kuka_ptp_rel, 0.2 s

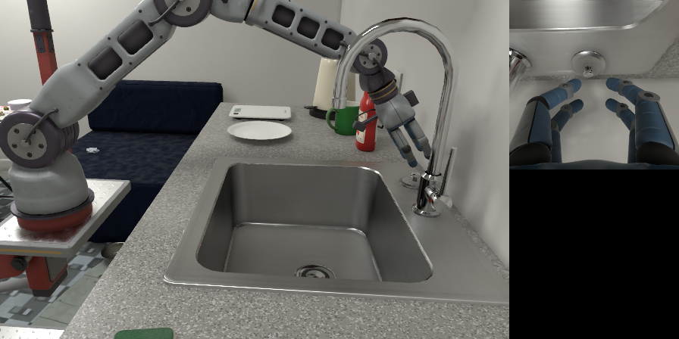R joints -6 44 68 -6 34 -80, 1127 74 244, 56 0 -83, 0 100 0, 35, tips 18 -26 146, 18 26 147, -18 26 147, -18 -26 147. Torso joints 343. Base. Camera 821 -804 545, -6 92 -38, 100 7 2

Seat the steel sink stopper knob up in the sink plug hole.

PTP_REL {A1 0.02, A2 0.11, A3 -0.03, A4 0.00, A5 -0.08, A6 -0.01}
GRIP(35.3)
